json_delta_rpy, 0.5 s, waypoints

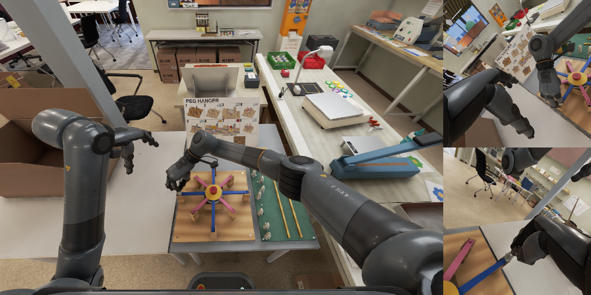R 448 170 148, -16 16 -97, -54 81 23, 0, tips 17 40 122, 24 49 123, 6 59 125, -14 43 57. L 459 253 342, -1 1 -100, -94 34 1, 96, tips 17 13 122, 29 -106 123, 6 -107 125, -18 -107 121. Base. Head 0 49. Camera 128 0 756, 66 0 -75, 0 -100 0

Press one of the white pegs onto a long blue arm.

{"right": {"position": {"x": 0.1, "y": 0.1, "z": 1.8}, "rotation": {"roll": -0.2, "pitch": 0.0, "yaw": 0.0}, "thumb": {"thumb_x": 3.0, "thumb_y": 21.9, "thumb_z": -10.0}, "index": {"index_x": -1.0, "index_y": -10.1, "index_z": -5.0}, "middle": {"middle_x": 0.0, "middle_y": -14.0, "middle_z": -5.9}, "ring": {"ring_x": 0.1, "ring_y": 0.1, "ring_z": 0.0}}, "left": {"position": {"x": 0.5, "y": 0.2, "z": 0.4}}}
